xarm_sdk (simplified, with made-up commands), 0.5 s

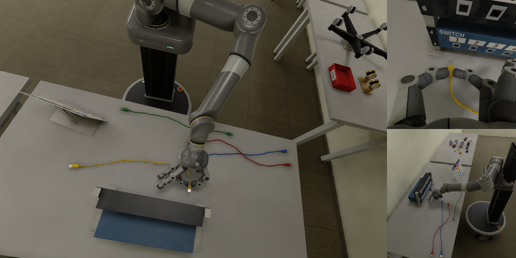R 708 272 62, 73 3 -69, 5 -100 1, 6, tips 0 -17 158, 30 121 161, 0 12 160, -30 124 158. Base. Camera 801 163 820, -42 12 -90, -11 98 18
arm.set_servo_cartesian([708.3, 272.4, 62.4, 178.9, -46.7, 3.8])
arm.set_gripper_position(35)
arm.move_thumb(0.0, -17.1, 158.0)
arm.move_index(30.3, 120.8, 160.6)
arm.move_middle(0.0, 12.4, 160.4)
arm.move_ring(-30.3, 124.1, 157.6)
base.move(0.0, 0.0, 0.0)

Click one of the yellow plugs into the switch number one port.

arm.set_servo_cartesian([741.7, 265.7, 59.4, 179.2, -46.7, -4.9])
arm.set_gripper_position(0)
arm.move_thumb(0.0, -0.6, 147.5)
arm.move_index(30.3, 121.2, 160.2)
arm.move_middle(0.0, -13.6, 142.5)
arm.move_ring(-30.3, 126.3, 155.4)
